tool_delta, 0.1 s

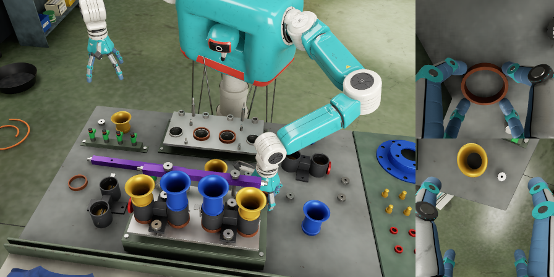R -349 696 1073, -1 100 0, -82 0 58, 126, tips 0 -73 123, 72 0 123, 0 72 123, -72 0 123. L 170 900 684, 1 100 1, -37 -1 93, 62, tips 0 37 123, 38 0 123, 0 -38 123, -38 0 123. Base. Camera 916, 0 69 72, 100 0 0

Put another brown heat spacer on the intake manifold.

R500500500t500500500i500500500m500500500r500500500 L500500502500500500491t500496499i493500499m500507499r507500499 B500500500
